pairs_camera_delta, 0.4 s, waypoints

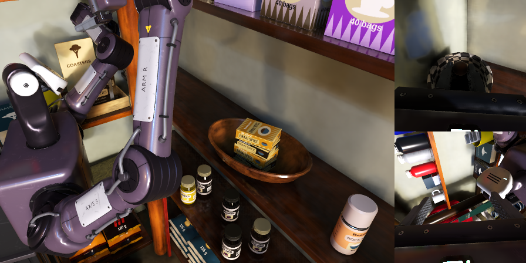R -242 -262 556, -78 5 63, 26 93 25, 110. L -301 -448 1318, 45 -14 88, 83 42 -36, 26. Camera 616, 0 -81 -58

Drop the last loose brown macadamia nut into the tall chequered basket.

R: position x=+0 y=+0 z=+0 rotation rx=+0.1 ry=+0.0 rz=+0.0 | L: position x=+0 y=+0 z=+0 rotation rx=+0.1 ry=+0.0 rz=+0.0 grip=+14
